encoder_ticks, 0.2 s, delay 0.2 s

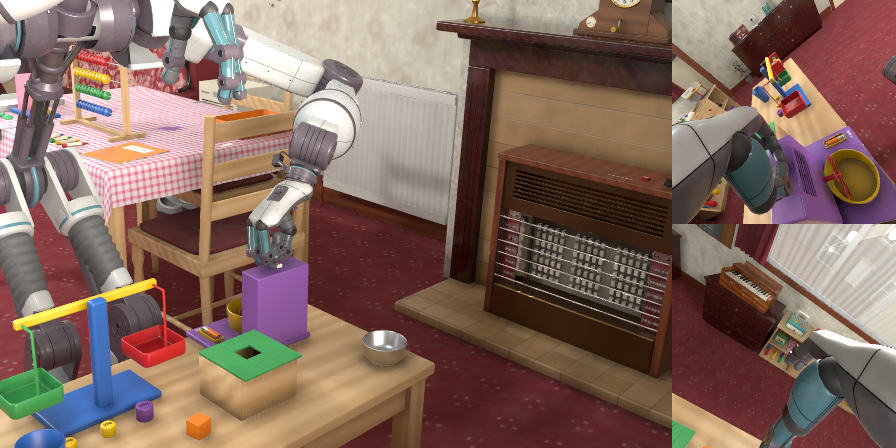R joints 119 44 -61 106 -116 97 -127, 773 -166 603, 0 0 -100, 100 0 0, 119, tips 21 -14 152, 30 130 154, 6 130 155. L joints 72 62 -62 122 79 -52 -36, 550 163 174, 10 1 -100, -11 99 0, 0, tips 24 -49 132, 28 -65 134, 9 -55 85. Torso joints 377. Camera 1652 -809 784, -65 68 -33, 71 70 3
3406,2549,1353,3255,727,3150,606,119,21,-14,152,30,130,154,6,130,155,2864,2758,1344,3437,2949,1455,1633,0,24,-49,132,28,-65,134,9,-55,85,377

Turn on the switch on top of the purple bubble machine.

3406,2549,1353,3255,727,3150,606,119,21,-14,152,30,130,154,6,130,155,2864,2758,1345,3438,2948,1454,1635,0,25,-55,130,29,-59,132,9,-55,81,376
